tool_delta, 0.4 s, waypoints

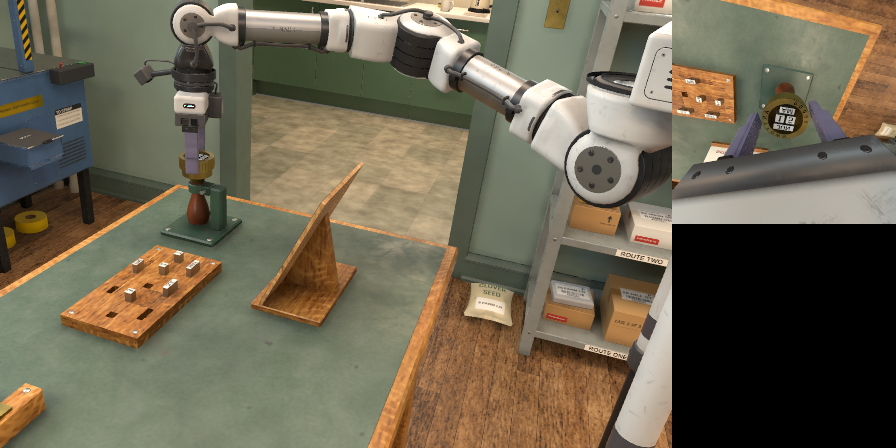R -212 362 948, -1 100 0, -7 0 100, 67. Base. Camera 497, 3 44 90, 100 -8 0

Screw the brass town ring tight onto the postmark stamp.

R501500500500500500481 B500500500
